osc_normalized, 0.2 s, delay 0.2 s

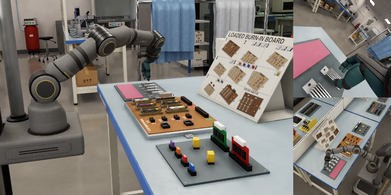R 515 324 847, 0 0 -100, -7 100 0, 29, tips 12 18 104, 17 59 105, 3 60 105. Base. Camera 119 -1230 1185, 24 94 -26, 97 -25 -3

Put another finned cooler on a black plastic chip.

[-0.002, -0.001, -0.028, 0.000, 0.000, 0.000, 0.28, 0.000, 0.000, 0.000, 0.000, 0.000, 0.000, 0.000, 0.000, 0.000, 0.000, 0.000, 0.000]
